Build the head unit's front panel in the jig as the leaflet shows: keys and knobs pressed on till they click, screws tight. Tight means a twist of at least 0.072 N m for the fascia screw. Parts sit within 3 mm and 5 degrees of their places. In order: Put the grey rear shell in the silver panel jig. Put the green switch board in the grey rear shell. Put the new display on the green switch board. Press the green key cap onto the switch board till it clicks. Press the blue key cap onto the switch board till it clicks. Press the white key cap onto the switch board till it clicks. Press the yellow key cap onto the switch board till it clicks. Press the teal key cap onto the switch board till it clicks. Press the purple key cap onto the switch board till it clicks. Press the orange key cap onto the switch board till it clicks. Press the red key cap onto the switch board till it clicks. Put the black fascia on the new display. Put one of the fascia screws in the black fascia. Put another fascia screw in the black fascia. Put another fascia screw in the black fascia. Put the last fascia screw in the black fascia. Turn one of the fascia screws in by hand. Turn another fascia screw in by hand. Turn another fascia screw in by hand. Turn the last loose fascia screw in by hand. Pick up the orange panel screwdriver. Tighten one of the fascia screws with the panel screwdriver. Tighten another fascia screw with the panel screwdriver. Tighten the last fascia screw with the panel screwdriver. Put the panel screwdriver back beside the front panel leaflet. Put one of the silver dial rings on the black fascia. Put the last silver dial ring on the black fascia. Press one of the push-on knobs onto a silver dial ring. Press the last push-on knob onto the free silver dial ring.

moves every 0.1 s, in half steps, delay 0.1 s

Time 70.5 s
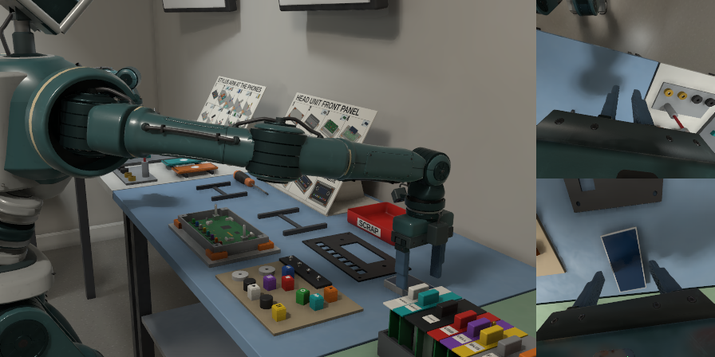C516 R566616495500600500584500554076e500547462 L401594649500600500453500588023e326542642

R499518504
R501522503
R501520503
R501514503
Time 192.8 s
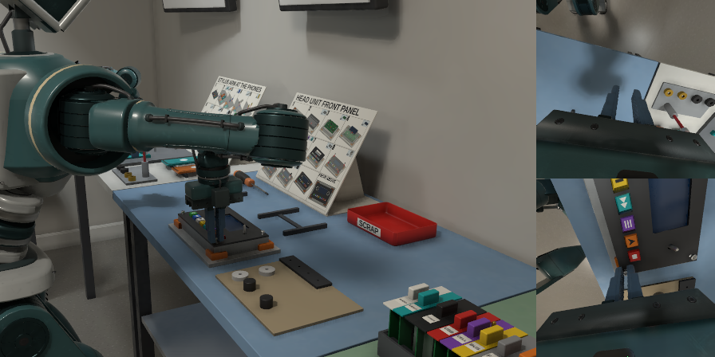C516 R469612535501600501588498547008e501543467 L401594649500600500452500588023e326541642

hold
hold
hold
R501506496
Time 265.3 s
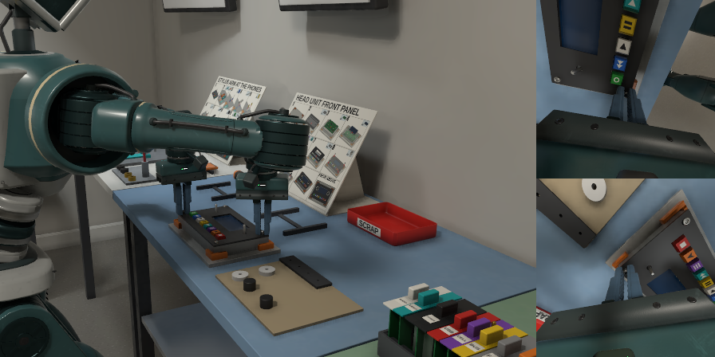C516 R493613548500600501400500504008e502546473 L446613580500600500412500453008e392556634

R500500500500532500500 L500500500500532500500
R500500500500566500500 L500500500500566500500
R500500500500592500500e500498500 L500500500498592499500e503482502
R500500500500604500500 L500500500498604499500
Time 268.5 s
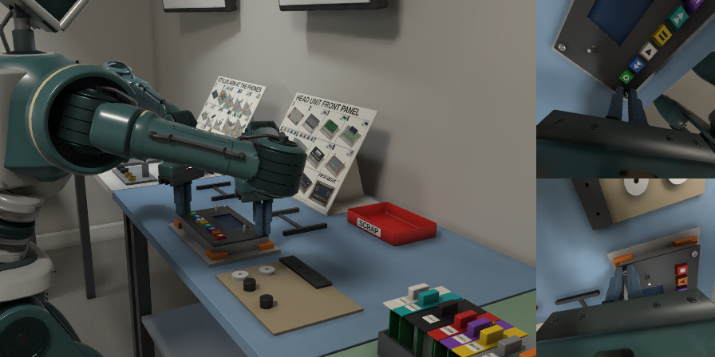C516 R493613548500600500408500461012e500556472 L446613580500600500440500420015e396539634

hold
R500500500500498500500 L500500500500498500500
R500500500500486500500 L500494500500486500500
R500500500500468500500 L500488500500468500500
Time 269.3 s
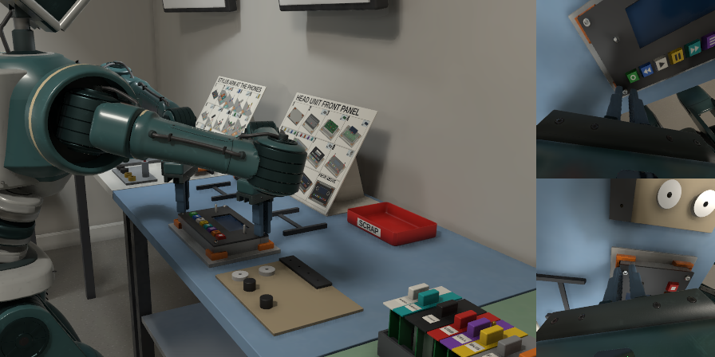C516 R493613548500600500441500419013e500555472 L446611580500600500490500400013e395539634

R500500500502386501500 L500500500500386500500
R500500500500388500500 L501500498500388500500
R500500500500388500500 L500500500500388500500e501506498
R500500500500388500500 L500500500500386500500
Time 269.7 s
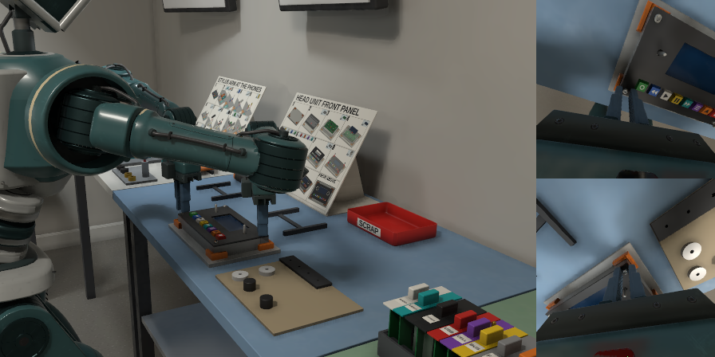C516 R493613548500600501521501402013e500554472 L446611581500600500567500426013e395541634

R500500500500386500500e503486499 L498500499499386502500
R500500500500386500500 L498500499499388502500
R500500500500388500500 L500500500500388500500e501502498
R500500500500388500500 L500500500502388501500
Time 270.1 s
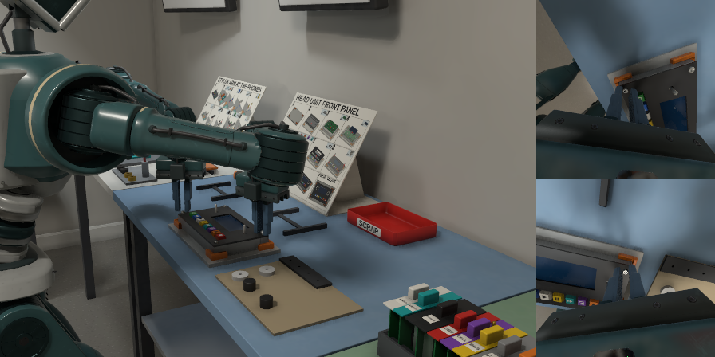C516 R493613548500600500587500451013e501552472 L446611580500600499600500501013e394542634

R500500500502386501500 L500500500502386501500
R500500500500388500500 L500502500500388500500
R500500500500386500500 L500500500500386500500e496508502
R500500500500386500500 L500500500499386502500
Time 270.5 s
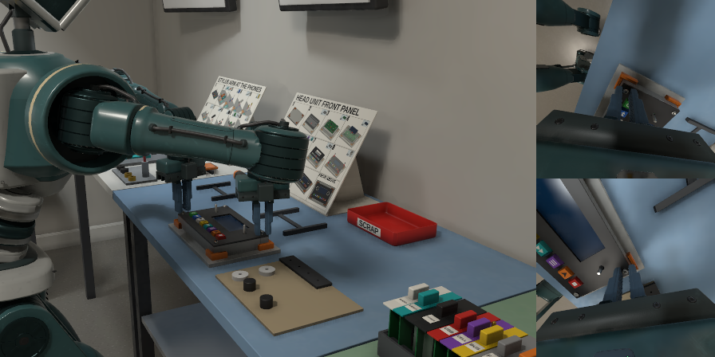C516 R493613548501600501595499532013e501551472 L446611581500600499566500575013e394544634

R500500500500388500500 L501500498499388502500
R500500500500388500500e502488501 L500500500500388500500e496508502
R500500500500386500500 L500500500500386500500
R500500500500386500500 L500500500500386500500e501504498
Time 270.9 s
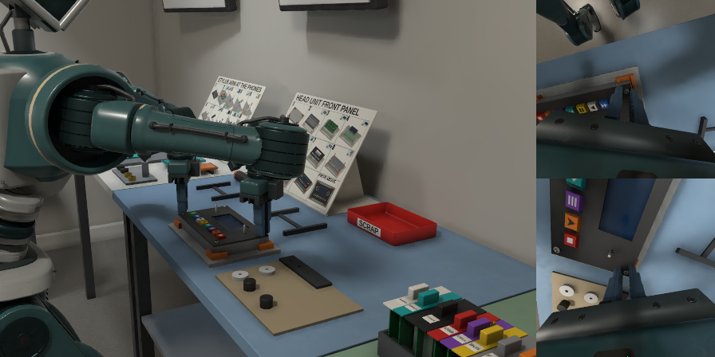C516 R493613548500600501539499592013e501549472 L446611580501600499488501599013e394546635

R500500500500388500500 L500500500500388500500
R500498500500388500500 L500500500500388500500
R500498500500388500500 L500500500499388502500
R500500500500386500500e501488506 L502500501499386502500
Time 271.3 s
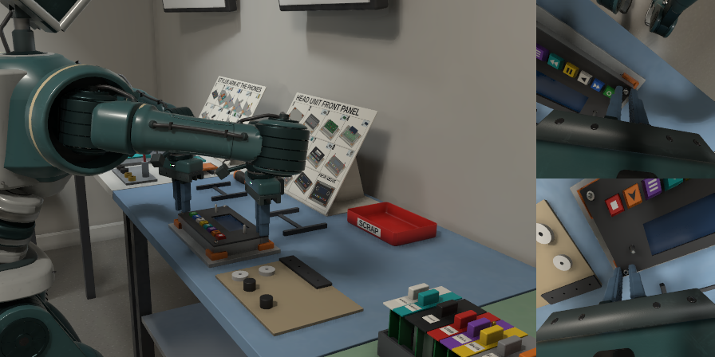C516 R493613548500600501458499591013e502548472 L446611580501600499418501557013e393548635

R500502500500388500500 L502500501500386500500
R500500500500390500500 L500502500500390500500e498510499
R500500500498402499500 L498508499500404500500
R500500500498422499500 L500512500502422501500
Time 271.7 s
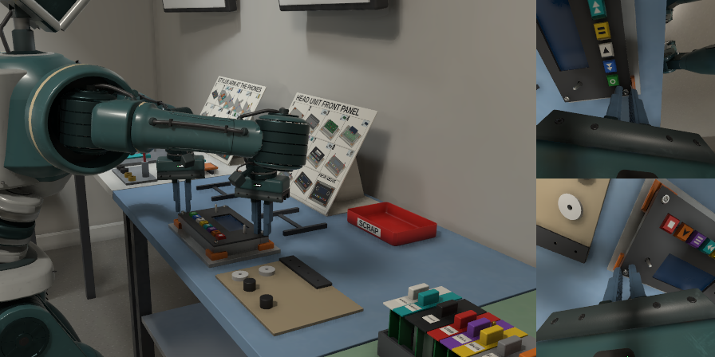C516 R493613547500600501405500531013e502546473 L446612580501600499402501479013e393551634

R500500500500456500500 L500510500500454500500
R500500500500484500500 L500504500500484500500
hold
hold
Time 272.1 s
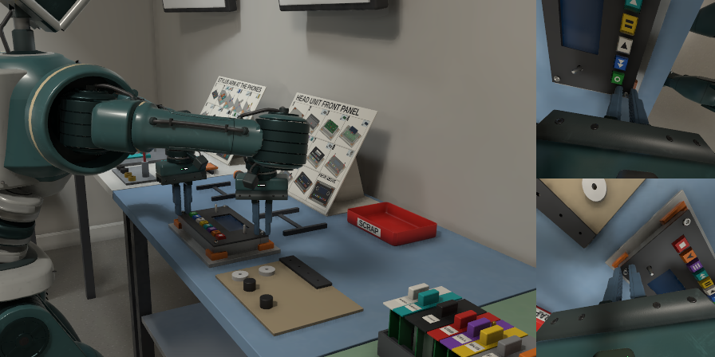C516 R493613548500600501400500503013e502545473 L446613580501600500412501452013e393553634

R500500500500502500487 L500500500500502500487
hold
R500500500
hold
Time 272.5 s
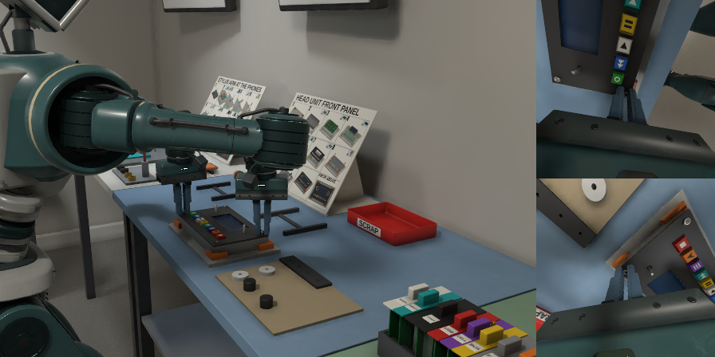C516 R493613548501600501400501504008e502546473 L446613581501600500412501453007e393553634

R500500500500504500500 L500500500500504500500
R500500500500532500500 L500500500500532500500
R500500500500566500500 L500500500500566500500e501488503
R500500500500590500500 L500500500500590500500
R500500500500604500500 L500500500500604500500
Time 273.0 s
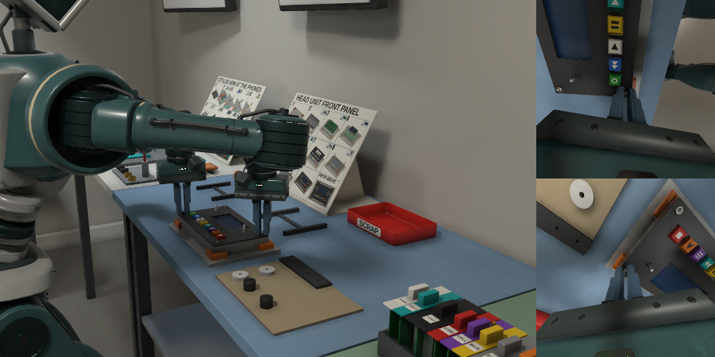C516 R493613548501600500404500528008e502546473 L446613580501600500403501476007e393552634

R500500500500610500500 L500500500498610499500e501482503
R500500500500612500500 L501500498498612499500
R500500500500612500500e501498496 L503500499500612500500
R500500500500612500500 L503500499500612500500
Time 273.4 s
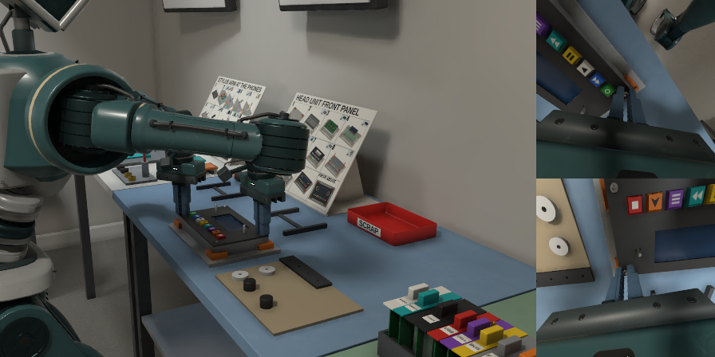C516 R493613548500600500453500588008e502548473 L445613581501600499415501552007e393549635

R500500500500612500500 L503500499499612497500
R500500500500612500500 L503500499499612497500e502484501
R500500500500612500500 L503500499498612499500
R500500500500612500500 L501500498500612500500
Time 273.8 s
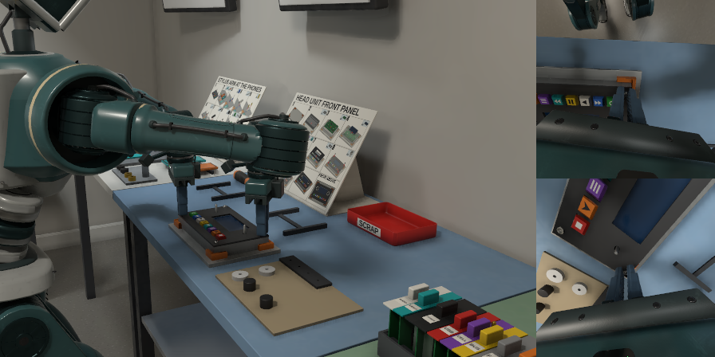C516 R493613548500600500533500594008e501548473 L445613581500600499481501598007e394546635

R500500500500612500500 L501500498499612497500
R500500500500612500500 L501500498499612497500
R500500500500612500500 L501500498498612499500e503486499
R500500500500610500500 L501500498500612500500
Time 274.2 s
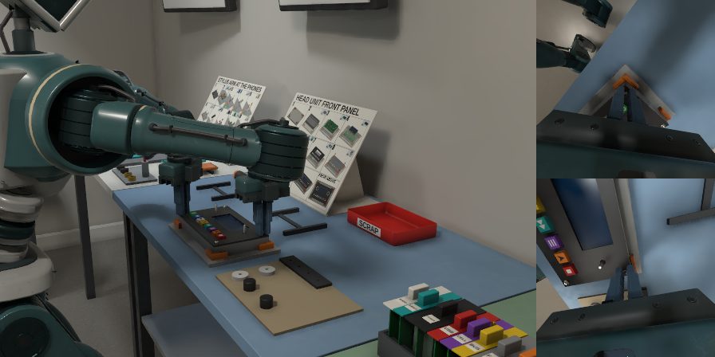C516 R493613548500600501592500539008e501550472 L445613581500600499560500580007e394545635

R498500499500610500500 L501500498501612498500
R498500499500612500500e500500500 L501500498500612500500
R498500499500612500500 L501500498498610499500
R498500499500612500500 L501500498498612499500e504488498
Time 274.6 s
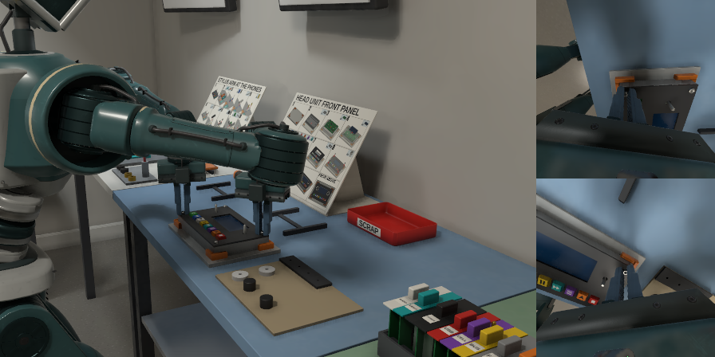C516 R493613548500600501591500458008e501551472 L446613581500600500600500510007e395543634

R498500499500610500500 L499500497499612497500
R500500500500610500500 L501500498499612497500
R500500500500612500500 L500500500500612500500
R500500500500612500500 L500500500500612500500
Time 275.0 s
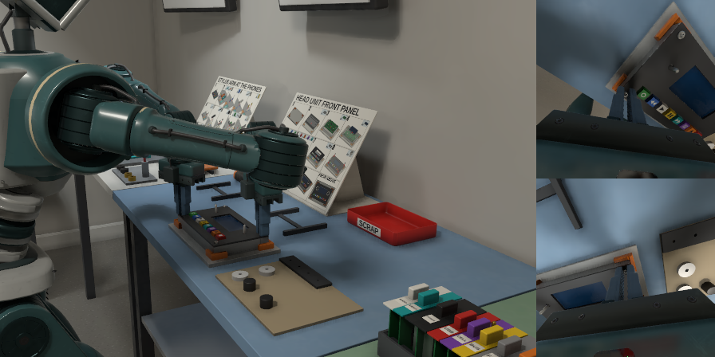C516 R493613547500600501531501405008e501553472 L446613581500600500574500433007e395541634

R500500500499612502500 L500500500500612500500e503488499
R500500500500612500500 L500500500500612500500
R500500500500612500500e499504502 L500500500498610499500
R500500500500608500500 L499500502498606499500
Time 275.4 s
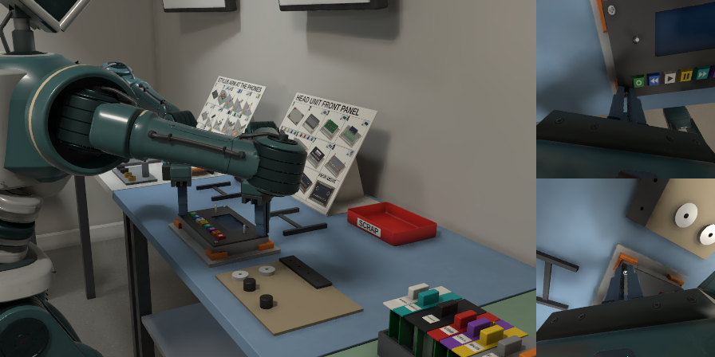C516 R493613547500600501451501413008e500556471 L446613580500600500501500400007e396539633

R500500500500584500500 L499500502500586500500
R500500500500556500514 L500500500500556500514
R500500500500528500505 L500500500500528500505
hold
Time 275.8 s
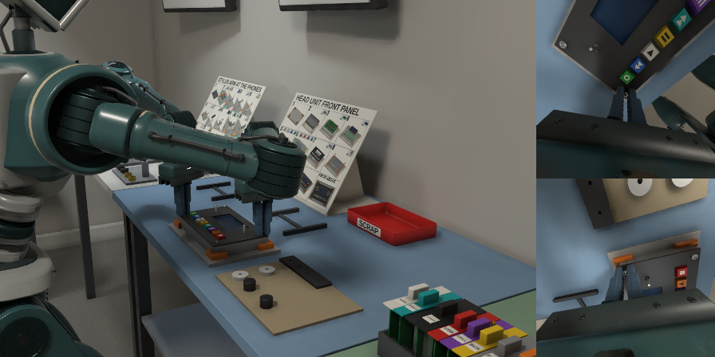C516 R493613547501600501409501459012e500556472 L446613580500600500442500418012e396539634

hold
R500500500500500500500
hold
hold
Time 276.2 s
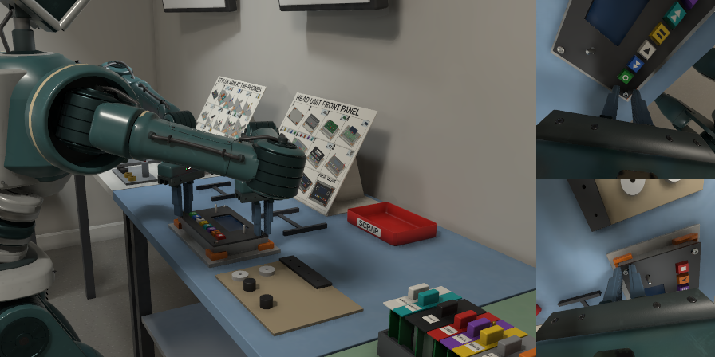C516 R493613547501600501408501462013e500557472 L446613580500600500439500421018e396539634

hold
R500500500500498500500 L500498500500498500500
R500500500500488500500 L500492500500488500500
R500500500500470500500 L499486502500470500500
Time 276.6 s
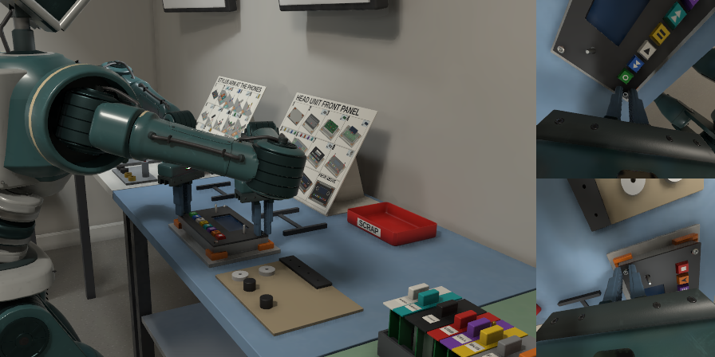C516 R493613548501600501408501461013e500557472 L446613580500600500440500420012e396539634

R500500500500434500500 L499490502500436500500e501492498
R500500500500404500500 L500496500500404500500e500496500
R500500500500392500500 L501500498500390500500
R500500500500388500500 L500500500500386500500
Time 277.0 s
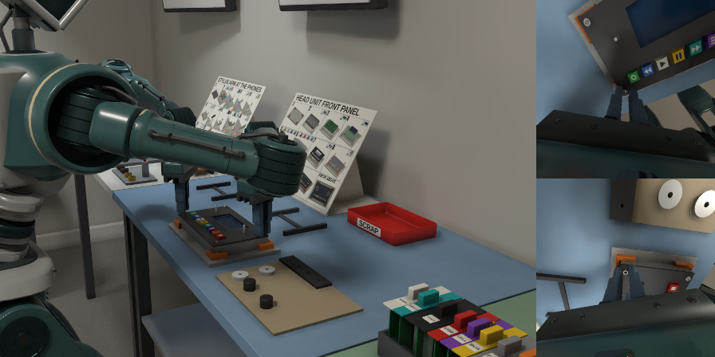C516 R493613547500600501441501419013e500555472 L446611581501600500490500401012e396538634

R500498500500386500500 L500500500502386501500e500502500
R500500500500388500500 L500500500501388503500
R500500500500386500500e503484502 L500500500499386502500
R500500500500386500500 L500500500500386500500
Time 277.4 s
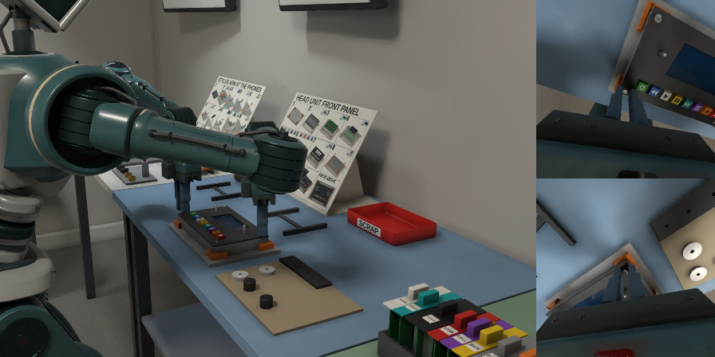C516 R493613547500600501521501402013e500554472 L446611580500600500567500426012e396539634

R500500500500386500500 L498500499500386500500
R500500500500386500500 L500500500500388500500e501502498
R500500500500388500500 L500500500502388501500
R500500500500388500500 L500500500502386501500
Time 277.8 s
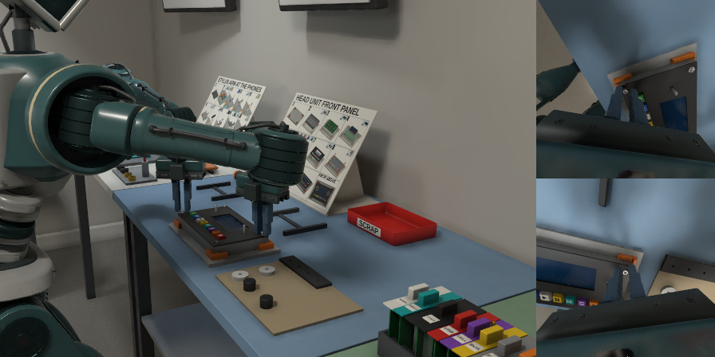C516 R493613547500600501587500451013e501552472 L446611581500600499600500501012e395540634

R500500500500386500500 L500500500499386502500
R500500500500386500500 L500500500499386502500e496508502
R500500500500386500500 L500500500500388500500
R500500500500388500500 L501500498500388500500e500500500
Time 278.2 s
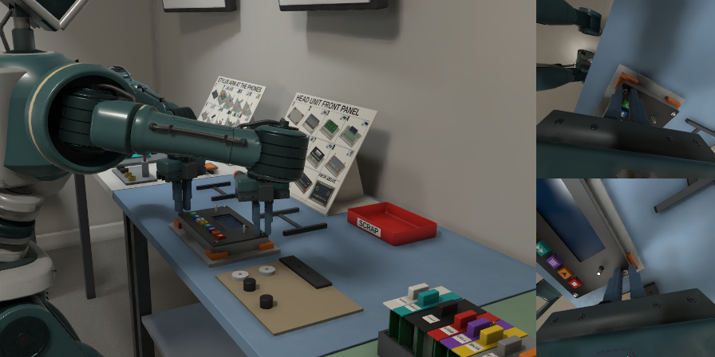C516 R493613547500600501595499532013e501550472 L446611581500600499566501576012e394542634

R500500500500388500500 L500502500500386500500
R500500500500388500500 L500500500500388500500
R500498500500386500500e502488501 L500500500500388500500
R500500500500386500500 L500500500499386502500
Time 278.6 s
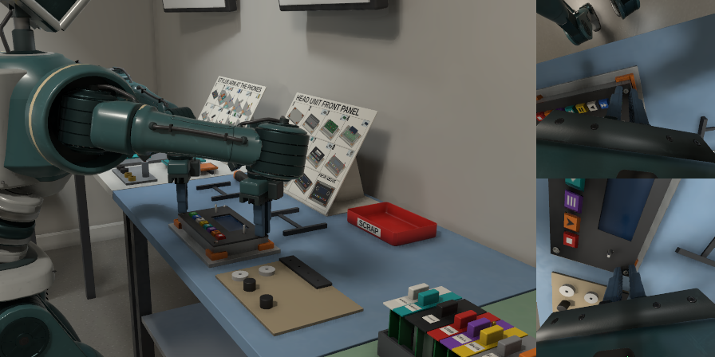C516 R493613547501600501540499592013e501549472 L446611580501600499488501599012e394543635

R500500500500388500500 L500500500499386502500
R500500500500388500500 L500500500500388500500e501504498
R500500500500386500500 L500500500500388500500
R500500500500386500500 L500500500500386500500
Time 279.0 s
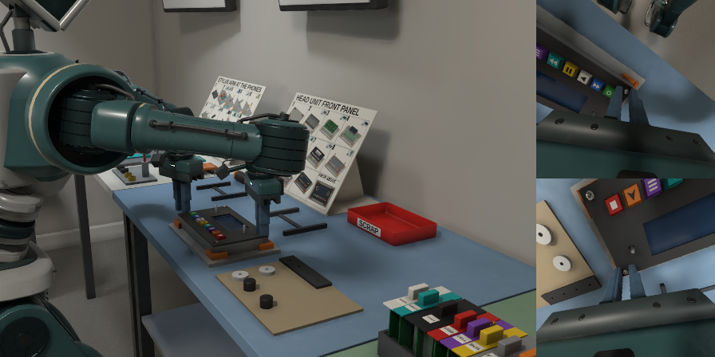C516 R493613548500600501458499591013e502548472 L446611580501600499418501557012e394545635

R500500500500388500500e501490506 L500500500499386502500
R500500500498390499500 L500502500499388502500
R500500500498402499500 L500508500502404501500e501508498
R500500500500422500500 L500512500502424501500e501508498
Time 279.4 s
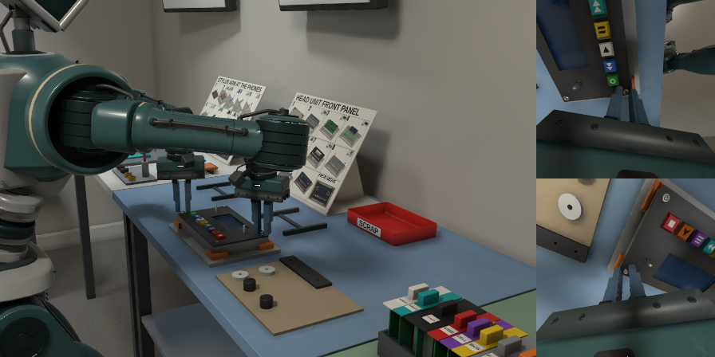C516 R493613547501600501405500531013e502546473 L446612580501600499402501479012e393548635

R502500501500454500500 L500510500500454500500e501504498
R500500500 L500504500e500502500
Le500500500
hold
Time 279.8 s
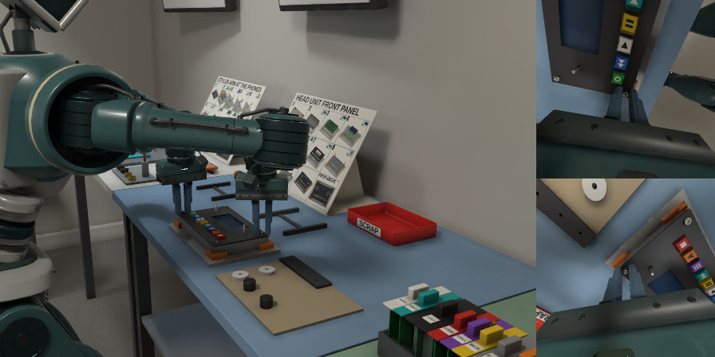C516 R493613548501600501400501503013e502545473 L446613580501600500412500452012e393549634

hold
hold
R500500500500500500487 L500500500500500500487
hold
hold
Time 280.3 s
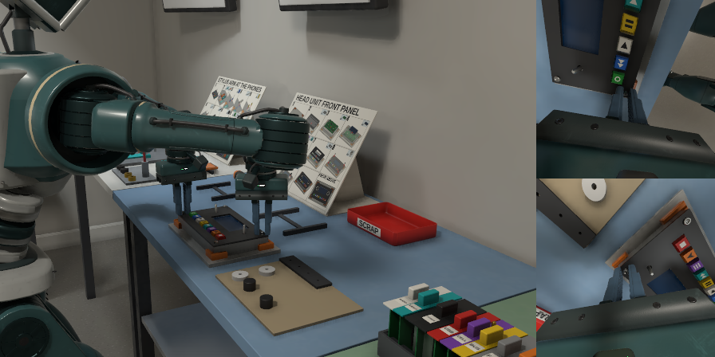C516 R493613548501600501400501503009e502545473 L446613580501600500412500453008e393549634

R500500500
R500500500500518500500 L500500500500518500500
R500500500500550500500 L500500500500550500500
R500500500500580500500 L500500500500580500500
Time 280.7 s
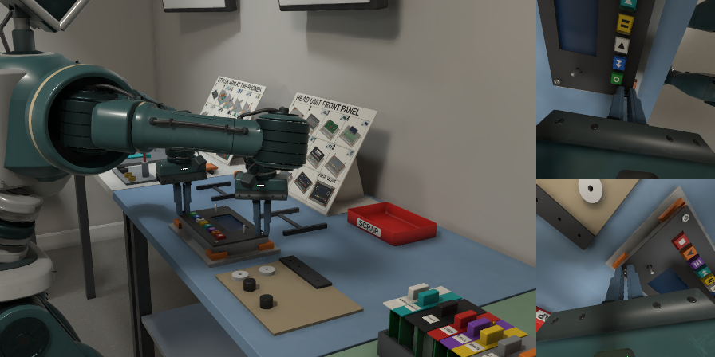C516 R493613548501600501401501513008e502546473 L446613580501600500408500462007e393549634

R500500500500598500500 L500500500500600500500
R500500500502608501500 L500500500498608499500e503486499
R500500500502612501500 L502500501498612499500
R500500500500612500500e500500500 L502500501501610498500
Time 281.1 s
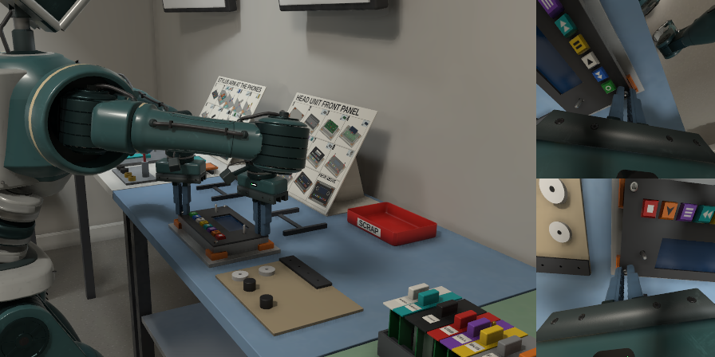C516 R493613548500600501435500576008e502547473 L445613580501600499406501534007e394547634

R500500500500612500500 L500500500501612498500
R500500500500610500500 L501500498498612499500
R500500500500612500500 L501500498498612499500e503486499
R499500502500612500500 L501500498498612499500
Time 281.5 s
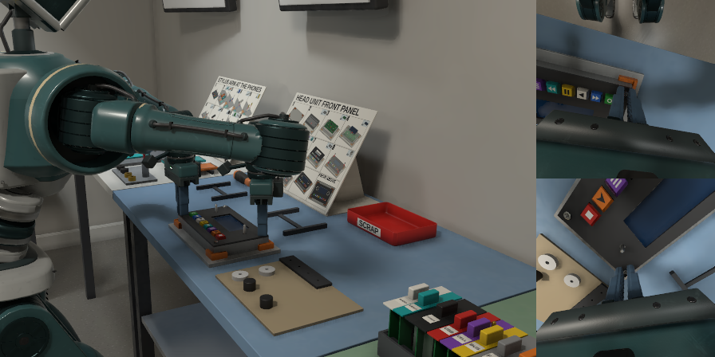C516 R493613547500600500513499599008e502548472 L445613581500600499462501592007e394545634

R499500502500612500500 L501500498501612498500
R499500502500612500500 L501500498499612497500
R499500502502610501500e499502497 L501500498498610499500e503490499
R499500502502612501500 L501500498500612500500
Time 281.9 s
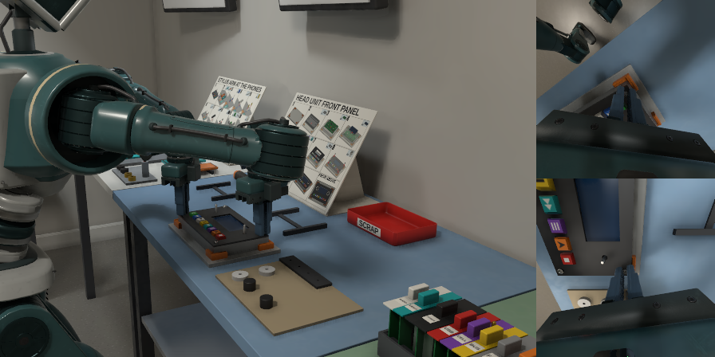C516 R493613547500600500582500557008e501550472 L445613581500600499542501591007e394543634

R499500502500610500500 L501500498500612500500
R499500502500612500500 L501500498498614499500
R499500502500612500500 L501500498498612499500e504488498
R500500500501612498500 L501500498498612499500
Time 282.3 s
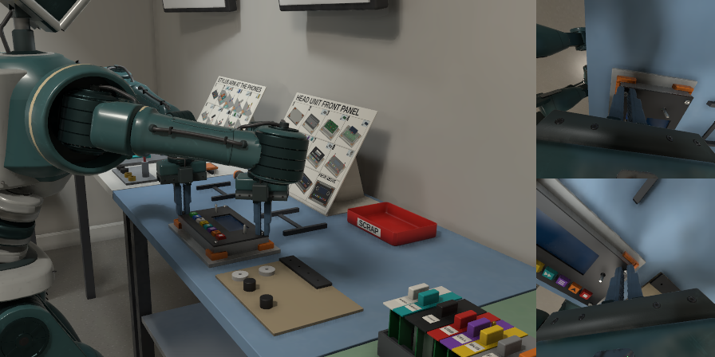C516 R493613547500600500598500478008e501551472 L446613581500600499595500530007e395542634

R500500500501610498500 L499500497498610499500
R500500500500612500500 L499500497498612499500
R500500500500612500500e500502500 L500500500501612498500e503490499
R500500500500612500500 L500500500501612498500
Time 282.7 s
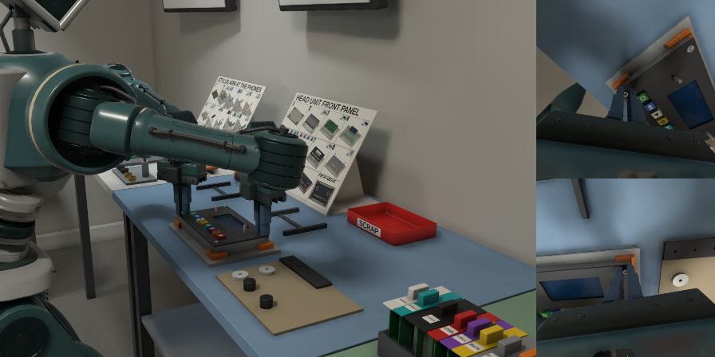C516 R493613548500600501550500413008e501553472 L446613581500600500587500450007e396540634

R500500500500612500500 L500500500498610499500
R500500500500610500500 L500500500498610499500
R500500500500612500500 L500500500500612500500e502492501
R500500500500612500500 L500500500500612500500
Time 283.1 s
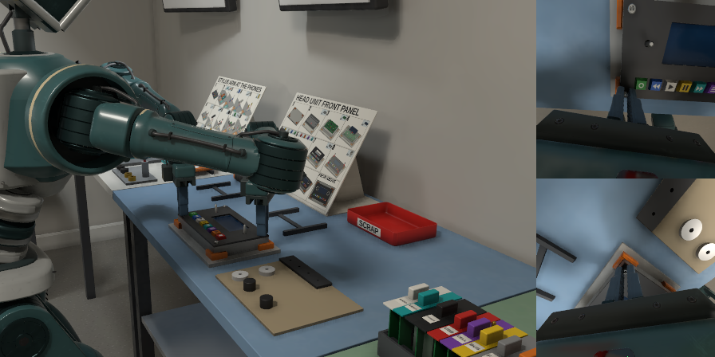C516 R493613548500600501470501405008e500554472 L446613580500600500522500402007e396539634

R500500500500612500500 L500500500500612500500
R500500500500596500500 L499500502501596498500e501490498
R500500500500570500500 L499500502500570500500
R500500500500540500514 L499500502500540500514
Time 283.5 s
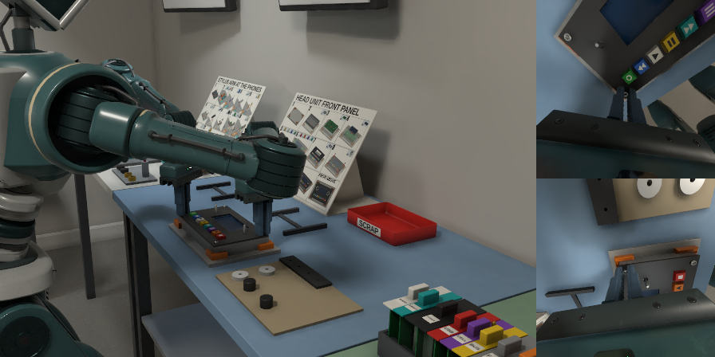C516 R493613548500600501413501451008e500556472 L446613580501600500450501414007e396537633

R500500500500518500505 L500500500500518500505
hold
hold
R500500500500492500500 L500496500500492500500
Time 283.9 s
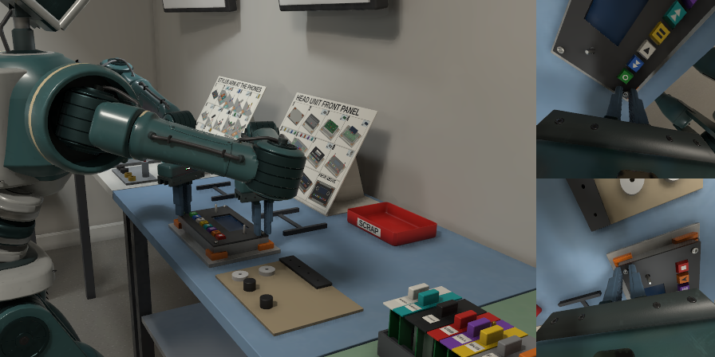C516 R493613548500600501407501463013e500557472 L446613580501600500439500421012e396537633

R500500500500480500500 L500488500500480500500
R500500500500452500500 L500486500500452500500
R501500498500418500500 L500494500500418500500
R500500500500396500500e504484501 L500500500500396500500e500502500
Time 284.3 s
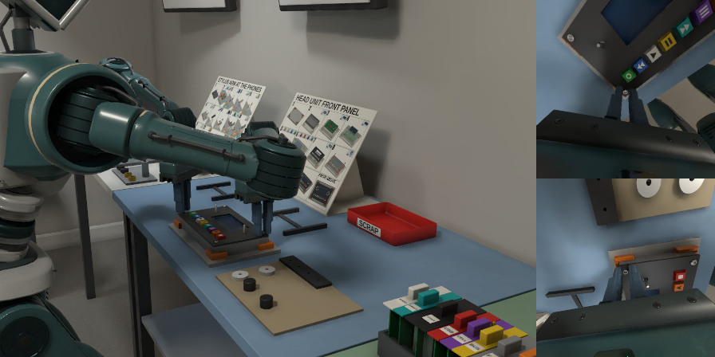C516 R493613548500600501420501440013e500557472 L446611580501600500461500408012e396536633

R500500500500388500500 L500500500499388502500
R500498500500386500500 L500500500499386502500
R498500499500386500500 L499500502500386500500e501500498
R500500500500386500500 L500500500502386501500
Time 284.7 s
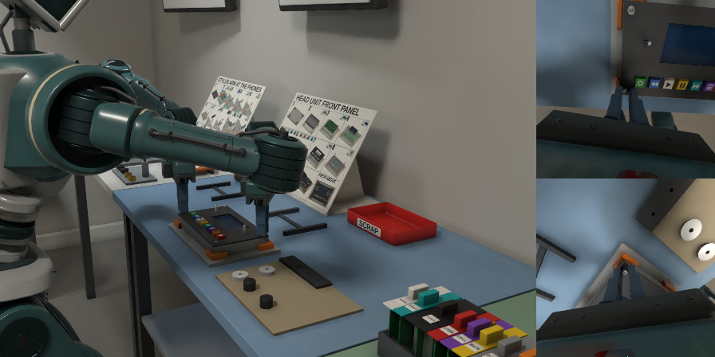C516 R493613547500600501490501400013e500554472 L446612580500600499542499409012e396538634

R500500500500388500500 L500500500502388501500
R500500500500388500500 L498500499500388500500
R499500502500386500500 L500500500500386500500e499506502
R500500500500388500500 L500500500500388500500
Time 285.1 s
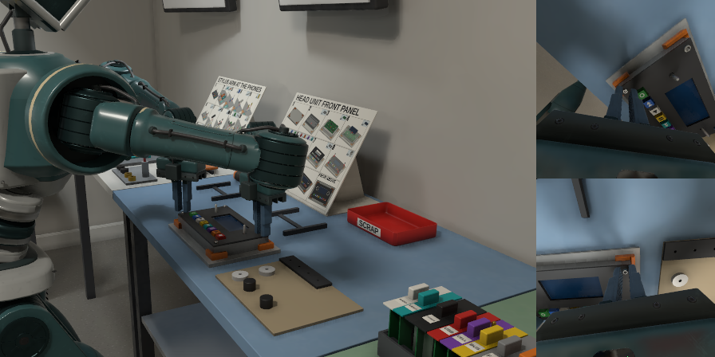C516 R493613547500600501568500426013e501553472 L446611580500600500596500471012e395538634

R500500500500388500500 L500500500500388500500e500502500
R500500500500388500500e503486499 L500500500499388502500
R500500500500386500500 L500500500499386502500
R500500500500388500500 L500500500500386500500
